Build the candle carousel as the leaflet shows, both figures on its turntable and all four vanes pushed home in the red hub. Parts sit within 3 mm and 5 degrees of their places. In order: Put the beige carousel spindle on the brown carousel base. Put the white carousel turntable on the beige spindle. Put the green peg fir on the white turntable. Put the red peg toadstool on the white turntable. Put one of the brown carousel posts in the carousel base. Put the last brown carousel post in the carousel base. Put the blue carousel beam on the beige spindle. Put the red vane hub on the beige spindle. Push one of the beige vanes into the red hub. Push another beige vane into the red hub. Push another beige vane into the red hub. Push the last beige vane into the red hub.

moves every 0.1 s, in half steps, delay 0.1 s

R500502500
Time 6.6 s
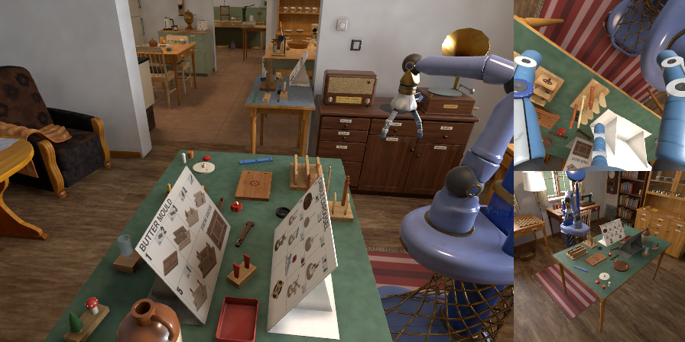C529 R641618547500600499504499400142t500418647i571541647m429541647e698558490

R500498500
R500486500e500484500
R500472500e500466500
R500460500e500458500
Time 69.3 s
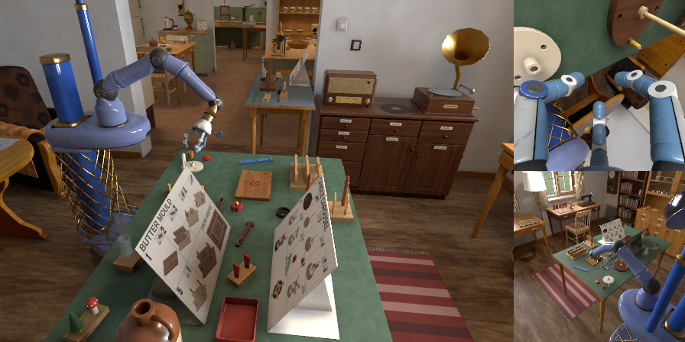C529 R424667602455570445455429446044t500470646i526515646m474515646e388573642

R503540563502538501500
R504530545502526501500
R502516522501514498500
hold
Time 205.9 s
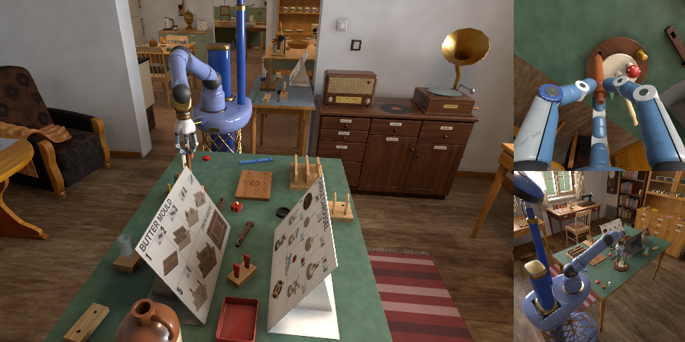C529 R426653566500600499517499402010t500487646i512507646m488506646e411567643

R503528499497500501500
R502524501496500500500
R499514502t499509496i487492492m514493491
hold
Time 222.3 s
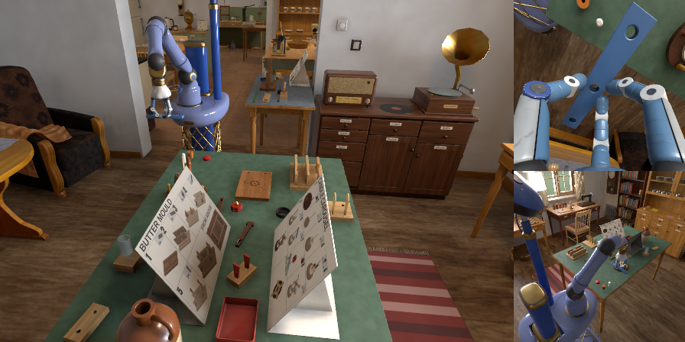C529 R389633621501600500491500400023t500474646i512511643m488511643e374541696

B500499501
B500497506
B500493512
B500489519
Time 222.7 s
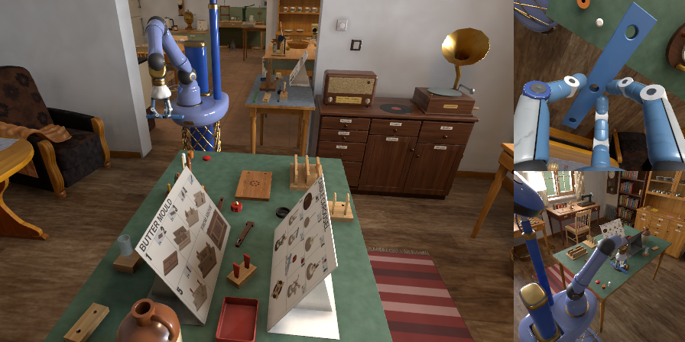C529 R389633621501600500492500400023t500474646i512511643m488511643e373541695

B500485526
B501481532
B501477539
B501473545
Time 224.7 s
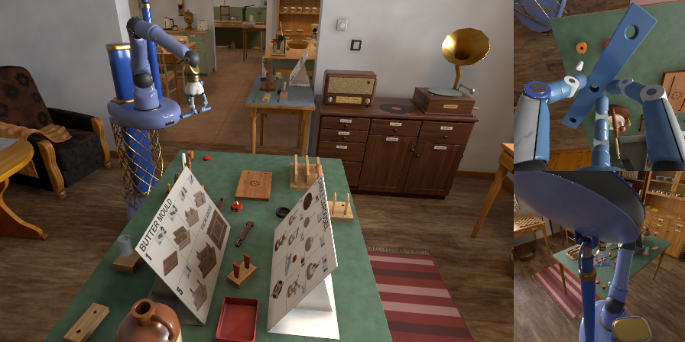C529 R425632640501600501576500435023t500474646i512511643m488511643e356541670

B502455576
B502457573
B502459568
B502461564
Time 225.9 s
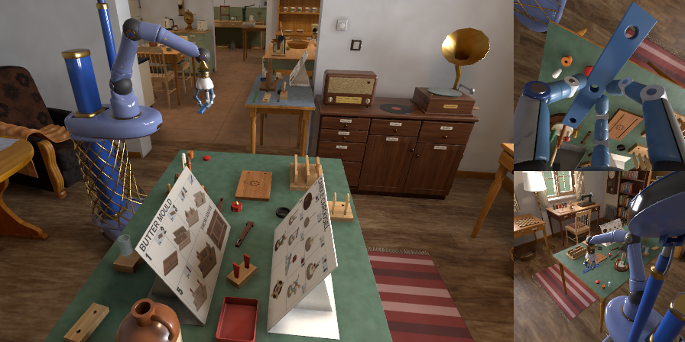C529 R434633662500600501599500484023t500474646i512511643m488511643e359541652

B500493511
hold
hold
hold
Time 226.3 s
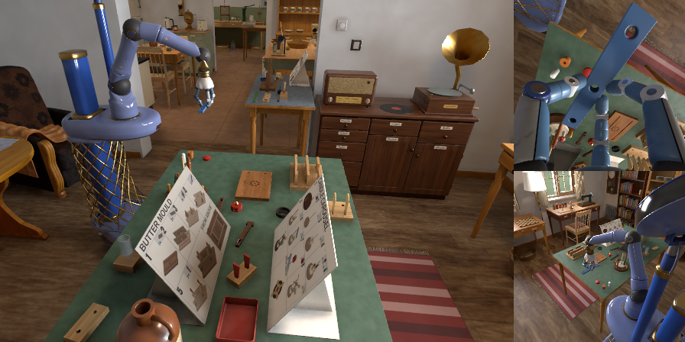C529 R434633663500600501599500488023t500474646i512511643m488511643e359541651

hold
hold
B500498500
B501494500
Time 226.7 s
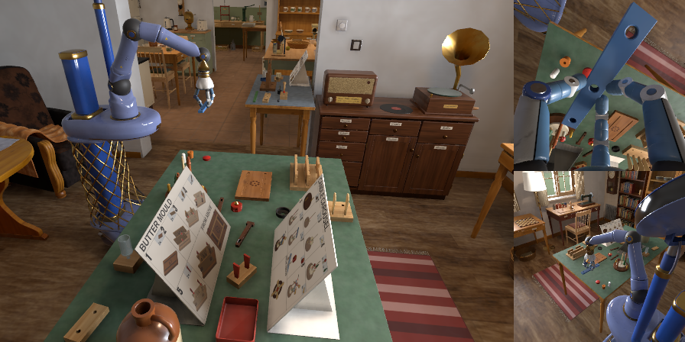C529 R434633664500600501599500487023t500474646i512511643m488511643e359541651

B502487501
B503480501
B503473501
B504467501
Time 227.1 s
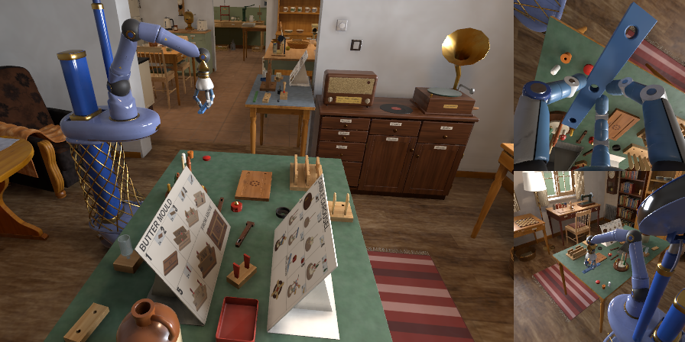C529 R434633659500600501599500488023t500474646i512511643m488511643e359541646

B505461502
B506455502
B507450502
B507446503
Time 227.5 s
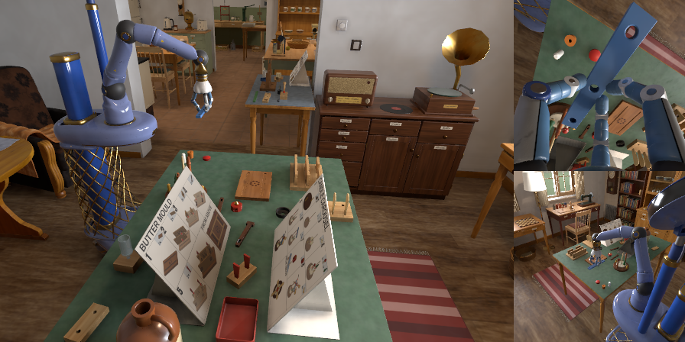C529 R434633642500600501599500488023t500474646i512511643m488511643e359541629

B507443503
B508440502
B509438502
B508437503
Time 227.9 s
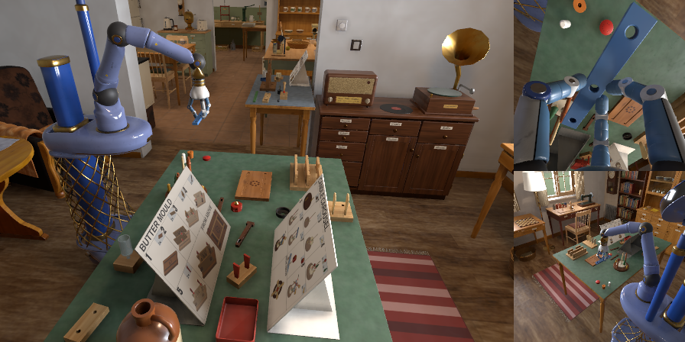C529 R434632618500600501599500489023t500474646i512511643m488511643e360541604

B508436503
B508437503
B508438503
B508440502
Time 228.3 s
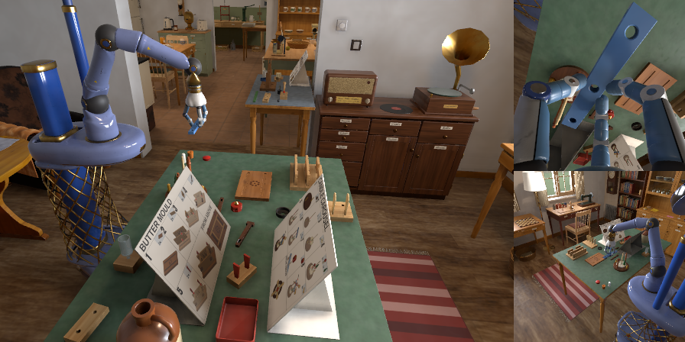C529 R435633590500600501599500490023t500474646i512511643m488511643e360541576

B508443502
B507446502
B507450502
B506455502
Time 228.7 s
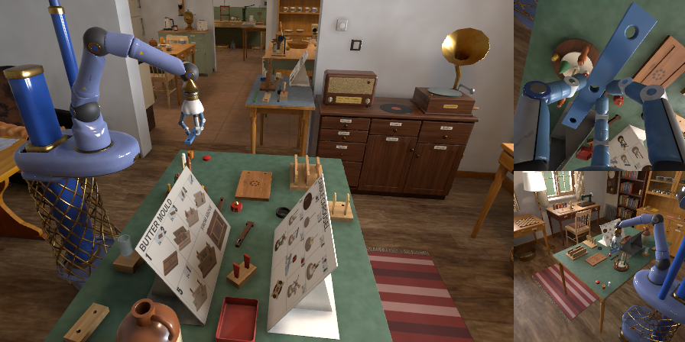C529 R435633566500600501600500490023t500474646i512511643m488511643e361541551

B505461502
B504467502
B504473501
B503479501
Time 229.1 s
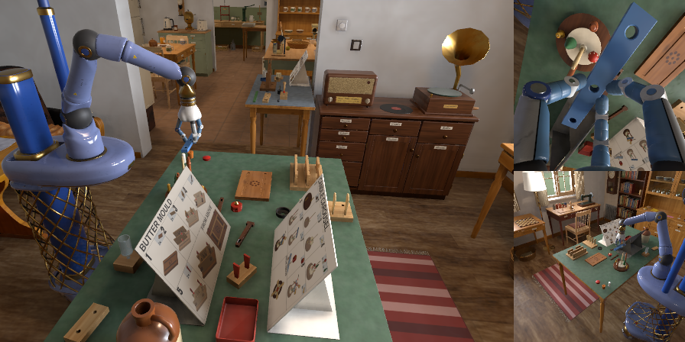C529 R436633549500600501600500491023t500474646i512511643m488511643e361541533

B502486501
B501494500
hold
hold
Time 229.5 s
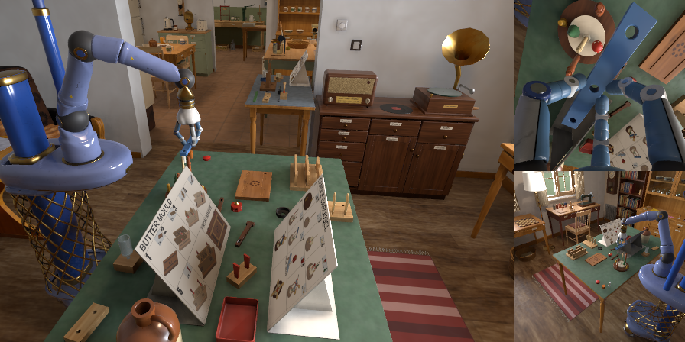C529 R436633542500600501600500491023t500474646i512511643m488511643e362541527

hold
R500522504500500504500
R502546510497500510500
R504552509497500510500
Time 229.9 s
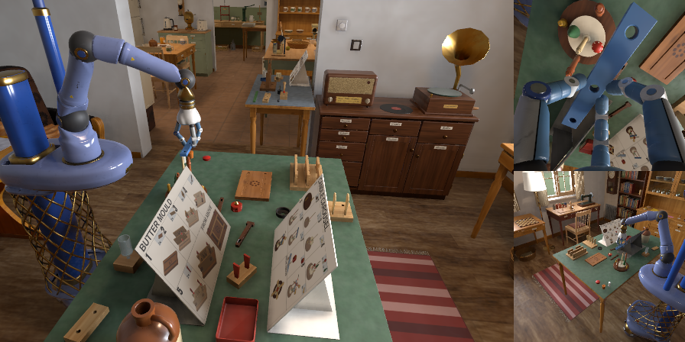C529 R436634543499600501600501491023t500474646i512511643m488511643e363542527

R504544509498500508500
R500524504
R499506502499500502500
hold
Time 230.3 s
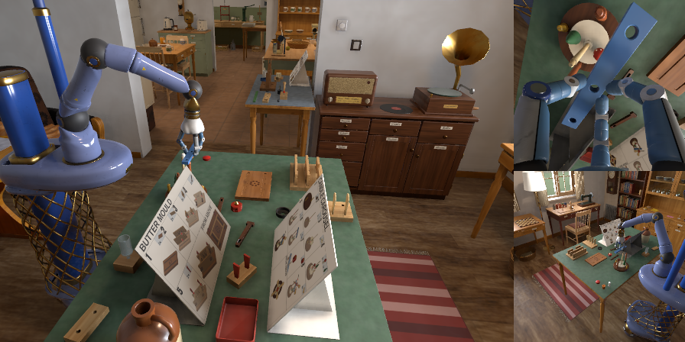C529 R437644545492600499599507491023t500474646i512511643m488511643e370546527

hold
R481502501
R462502503
R455502504
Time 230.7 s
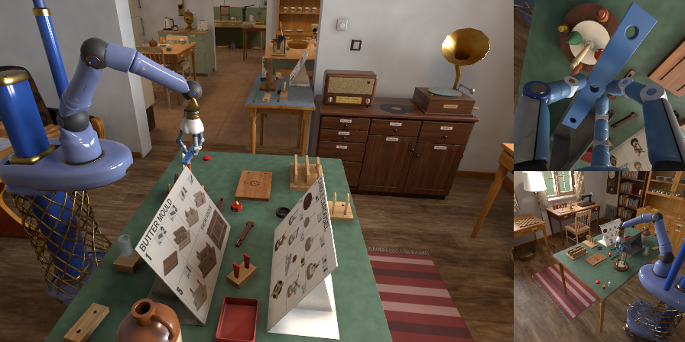C529 R435644545492600499599508491023t500474646i512511643m488511643e369546527

R460504504
R477508501
R493514501
R500518500
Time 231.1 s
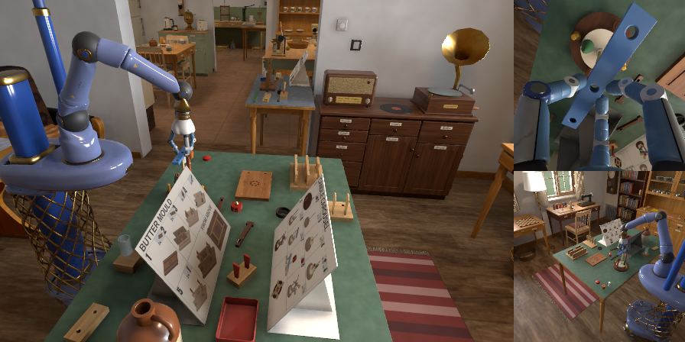C529 R427645545493600499599507491023t500474646i512511643m488511643e364542528

R500518500
R500518500
R500520500
R500528500
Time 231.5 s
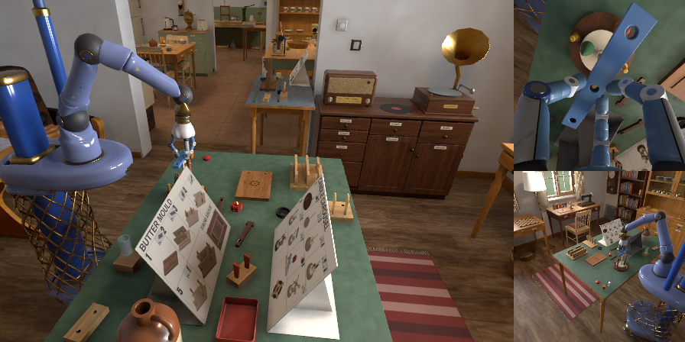C529 R427649545492600499599508491023t500474646i512511643m488511643e366543527

R498532499e515514488
R500526500
R500516500
R500512500
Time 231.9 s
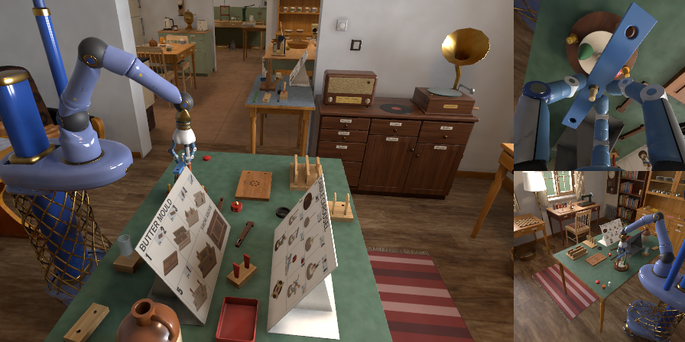C529 R427655545492600499599508491023t500474646i512511643m488511643e369546526

R500512500
R500512500
R500512500
hold
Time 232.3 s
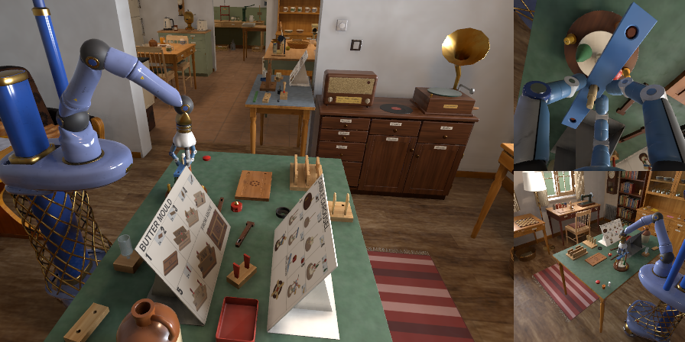C529 R427658545492600499599508491023t500474646i512511643m488511643e370547525

hold
Rt500510497i498495499m503495498
Rt500506498i502498501m498497500
Rt500498499i511503503m489503502
Rt500492500i517506503m482506503
Rt500491501i517506503m482506503
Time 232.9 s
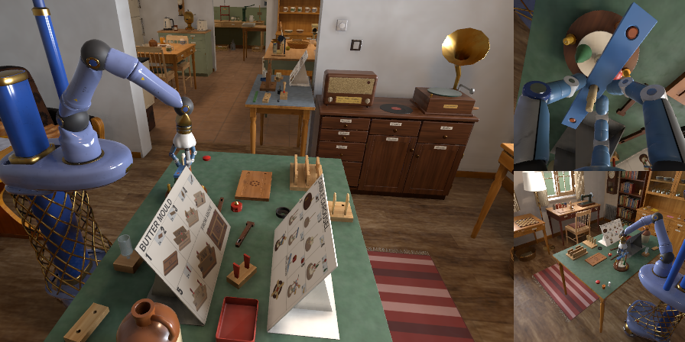C529 R427659545492600499599508491027t500473646i514512644m486512644e371547525

hold
Rt500498500m496502500
Ri501500500
hold
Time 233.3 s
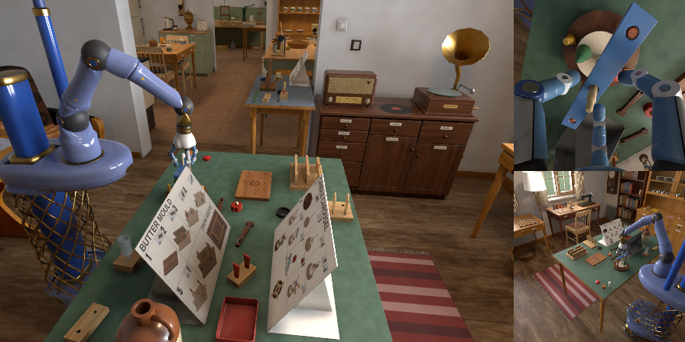C529 R427659545492600499599508491054t500465647i531518647m470517646e371547525

hold
R500474500t500495500i504503500m496503500
R500446500500502500500
R506420497500506500500
R524408488500512500500
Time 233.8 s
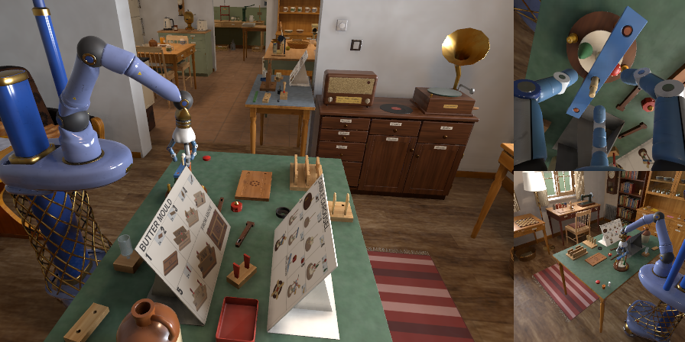C529 R427651545492600499599507490062t500461647i534520647m467520646e368545526

R559430474501526498500
R590464461499542497500
R606488452499552497500e563554488
R609500451498554495500e569564489
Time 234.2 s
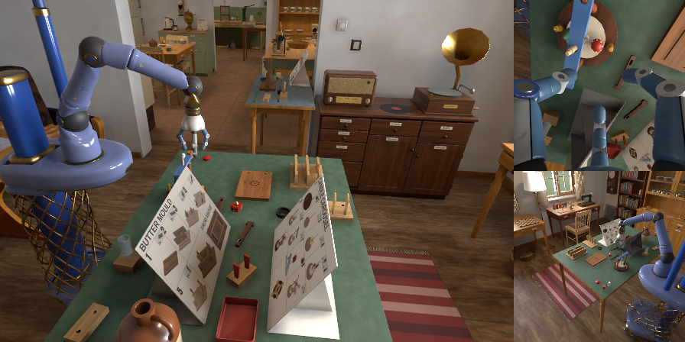C529 R442638539494600501594506467064t500460647i534520647m466520646e369545527

R610506449497554494500
R609516451497552494500
R600544460497544494500
R586572466497536494500
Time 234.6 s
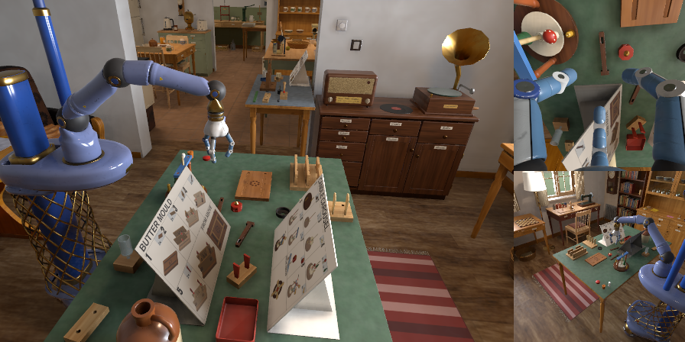C529 R463639530497600501577503436064t500460647i534520647m466520646e385561526

R559596477498524495500
R538612488
R526614493497504496500
R519610494
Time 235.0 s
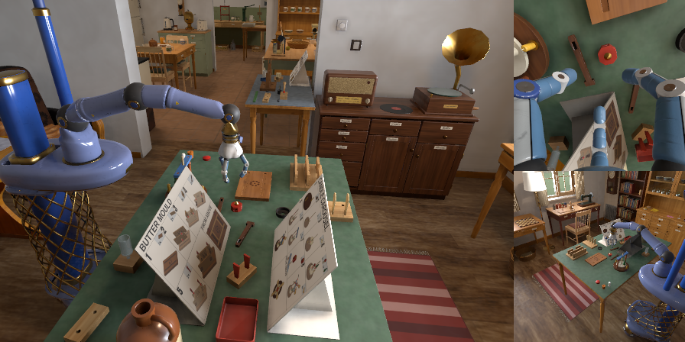C529 R477661524499600501564501423064t500460647i534520647m466520646e397582528

R513586498
R510560498
R504532500
hold
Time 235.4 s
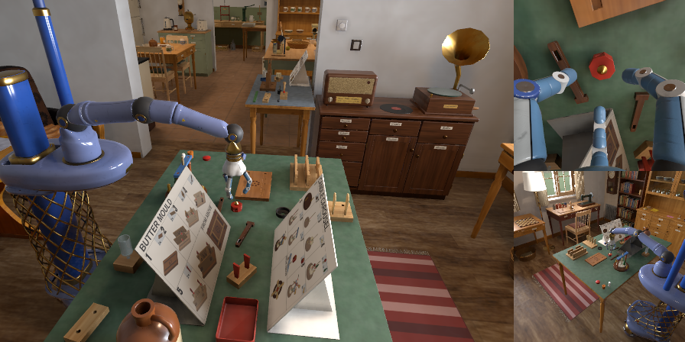C529 R480678524500600500563500423064t500460647i534520647m466520646e402595530

hold
hold
R501502498
hold
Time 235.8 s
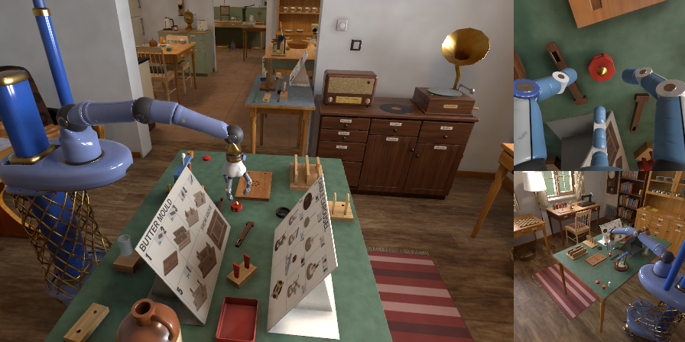C529 R480678524500600500563500423064t500460647i534520647m466520646e402595530

R500512500
R504530502
R506546501
R504556500
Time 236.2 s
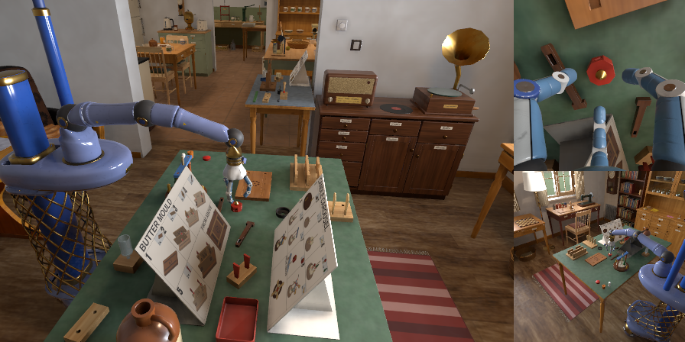C529 R481683524500600500563500423064t500460647i534520647m466520646e402598530

R503554499
R503544499
R500528500
R500512500
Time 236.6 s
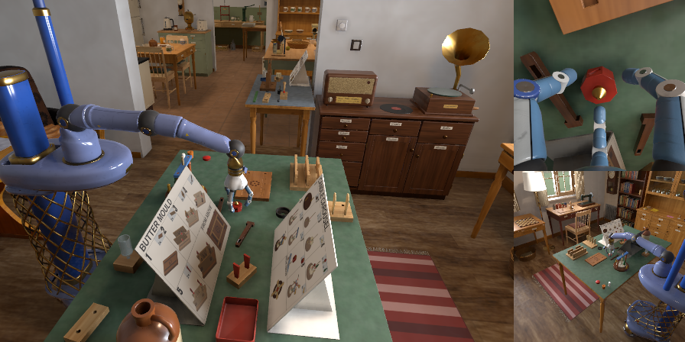C529 R481694524500600500563500423064t500460647i534520647m466520646e404608531

hold
hold
hold
Rt500505500i496497500m504497500
hold
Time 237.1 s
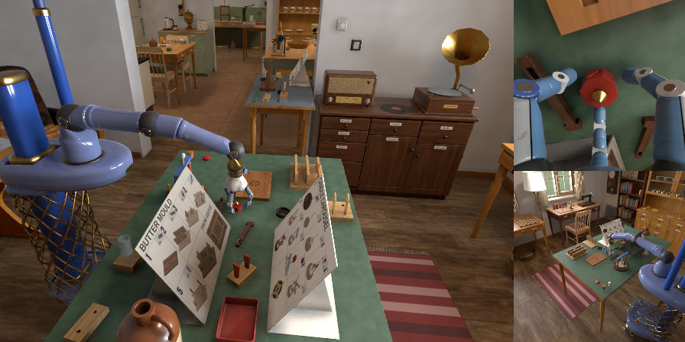C529 R481694524500600500563500423063t500460647i534520647m466520646e404609532

Rt500505500i496497500
Rt500505500i495497500m504498500
Rt500505500m504498500
Rt500505500i495498500
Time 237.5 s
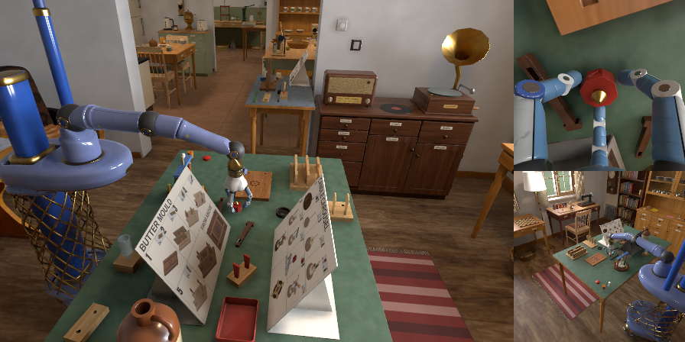C529 R481694524500600500563500423050t500467647i529516647m471517646e404609532

Rt500505500i495498500m503498500
Rt500505500i496497500m503498500
Rt500499500i500499500m504498500
Rt500503499i496497498m503498499
Rt500508497i490494496m508495497
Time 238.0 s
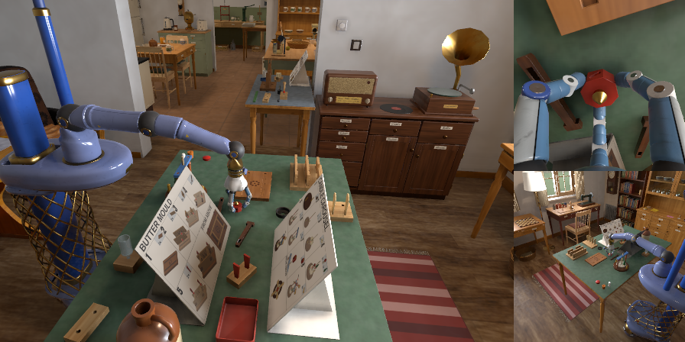C529 R481694524500600500563500423043t500471647i526515647m474515647e404609532

Rt500513496i485492494m512493495
Rt500512496m512493495
hold
Ri488491495
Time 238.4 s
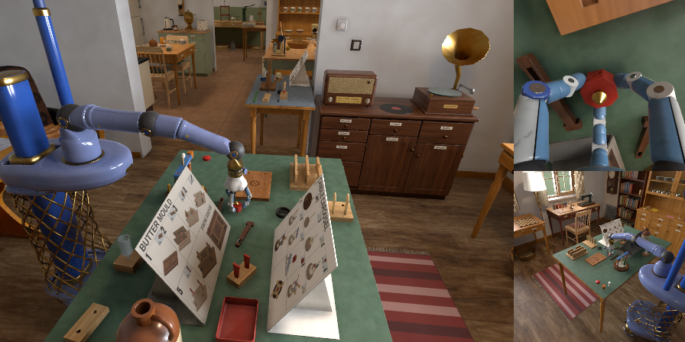C529 R481694524500600500563500423040t500472647i524515646m475515646e404609532

hold
hold
R500472500
R500442500
R496418500e490442484
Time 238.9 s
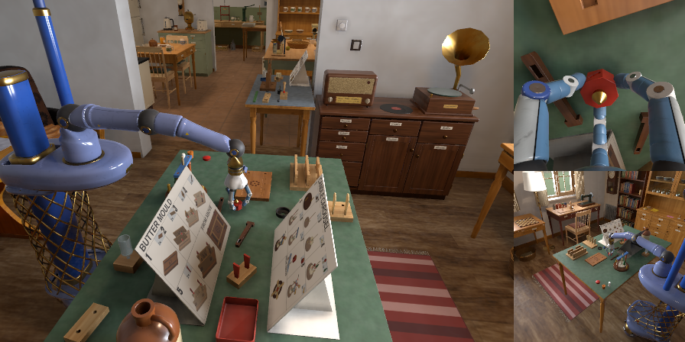C529 R482690524500600500563500423040t500472646i524515646m475515646e404607531

R490402502502500501500e486428484
R482390504e477410488
R466386509e467396485
R440400520i488490495m511491496
